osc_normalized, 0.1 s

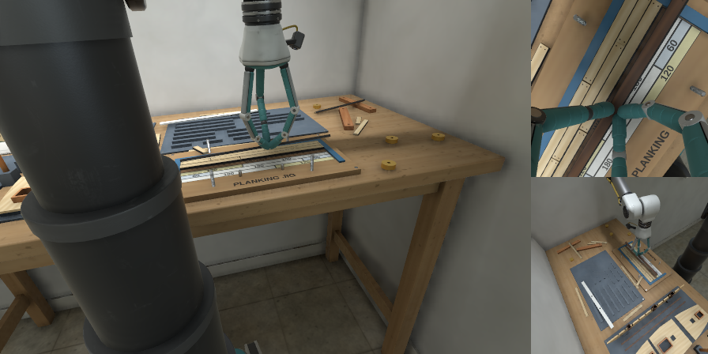R 226 -228 870, 7 -2 -100, -99 10 -7, 2, tips 0 -13 199, 5 2 198, -3 1 199. Base. Camera -240 -78 1070, 84 -25 -49, -32 -95 -6

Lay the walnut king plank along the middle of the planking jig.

[0.003, 0.000, -0.036, -0.001, -0.012, 0.000, 0.92, 0.000, 0.000, 0.000, 0.000, 0.000, 0.000, 0.000, 0.000, 0.000, 0.000, 0.000, 0.000]
